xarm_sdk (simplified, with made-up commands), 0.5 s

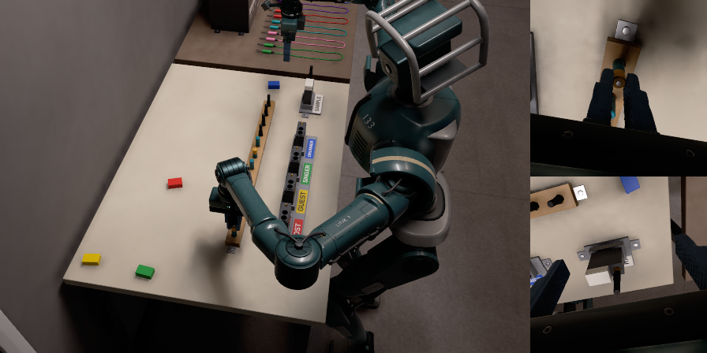R 379 -409 1055, -1 0 -100, 0 -100 0, 110. L 426 239 928, 1 0 -100, 100 1 1, 13. Base. Camera 217 989 1995, 11 -65 -75, -98 -18 1
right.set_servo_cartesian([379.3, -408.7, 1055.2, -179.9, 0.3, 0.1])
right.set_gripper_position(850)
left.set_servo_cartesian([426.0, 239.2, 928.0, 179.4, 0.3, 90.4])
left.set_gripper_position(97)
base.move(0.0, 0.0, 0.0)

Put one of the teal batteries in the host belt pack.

right.set_servo_cartesian([379.2, -408.6, 1055.5, -179.9, 0.3, 0.1])
left.set_servo_cartesian([344.9, 220.8, 1005.6, 179.4, 0.3, 90.4])
left.set_gripper_position(0)
